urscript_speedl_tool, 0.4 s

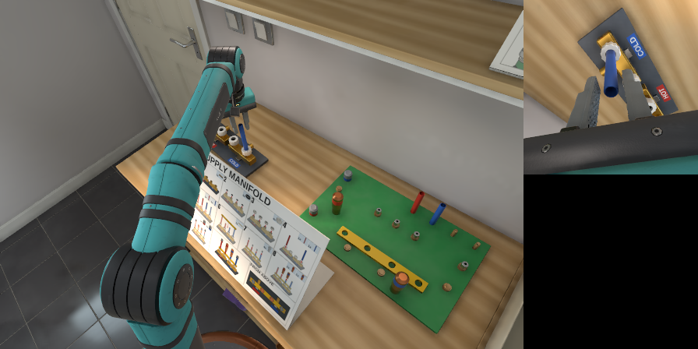R -148 652 715, 0 100 1, -94 0 -35, 27. Base. Camera 833, -10 78 62, 99 13 0

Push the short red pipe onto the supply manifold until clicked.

speedl(in_tool([0.026, -0.024, -0.090, 0.00, 0.00, 0.00]), a=5)
rq_move(192)
set_base([0.000, 0.000, 0.000])
